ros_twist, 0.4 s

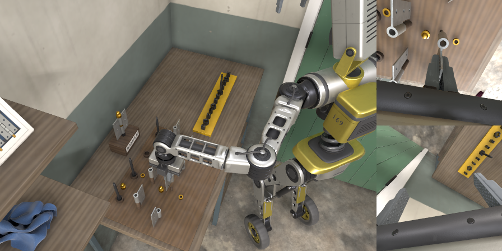R 403 -5 477, 0 0 -100, 0 100 0, 110. L 52 685 145, 0 0 -100, -72 -70 0, 3. Base. Camera -488 846 1082, 59 -26 -76, -40 -92 0

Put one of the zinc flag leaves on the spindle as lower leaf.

right_twist: {linear: {x: 0.000, y: 0.000, z: 0.000}, angular: {x: 0.00, y: 0.00, z: 0.00}}
right_gripper: {position: 0.110}
left_twist: {linear: {x: 0.139, y: -0.144, z: 0.147}, angular: {x: 0.00, y: 0.00, z: 0.00}}
left_gripper: {position: 0.000}
cmd_vel: {linear: {x: 0.000, y: 0.000}, angular: {z: 0.000}}
